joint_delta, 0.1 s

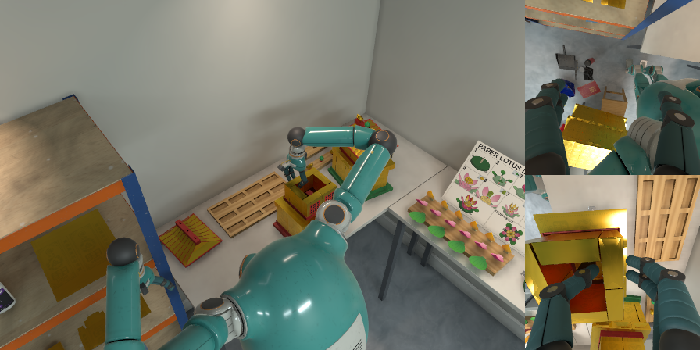R joints 120 107 -105 121 103 -80 41, 372 -398 996, 4 0 -100, 99 -12 4, 37, tips 0 -28 145, 12 27 147, -12 27 146. L joints 75 136 -20 127 -35 104 -56, 199 349 1200, 0 0 -100, 0 -100 0, 126, tips 0 75 145, 12 -74 147, -12 -74 147. Torso joints 457. Base. Camera -486 482 2268, 54 -45 -71, -68 -73 -5

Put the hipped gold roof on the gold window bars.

R523493533484530452489501t500500500i500500500m500500500 L500500499500499500500500 B500500500
